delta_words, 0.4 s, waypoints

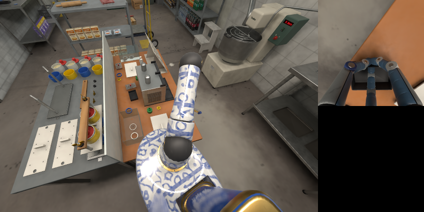R 244 858 458, 11 99 -8, -91 7 -41, 0, tips 0 -5 147, 6 4 146, -9 6 146. Base. Camera 878, 0 84 55, 100 0 0

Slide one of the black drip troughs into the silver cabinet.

R right 1 up 34 away 1 open 21t500522486i476486480m525485480 B500500500
